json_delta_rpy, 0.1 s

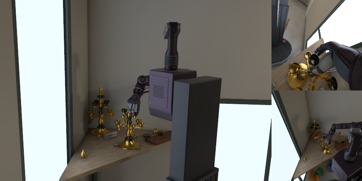R 410 -121 225, 0 -1 -100, -26 97 -1, 49, tips 12 9 104, 20 70 105, 5 70 106, -8 34 52, -19 33 47. Base. Camera -804 1033 704, 71 -68 -20, -69 -73 2

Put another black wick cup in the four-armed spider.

{"arm": {"position": {"x": 0.1, "y": -0.1, "z": 15.0}, "little": {"little_x": 0.9, "little_y": 0.4, "little_z": 1.4}}}
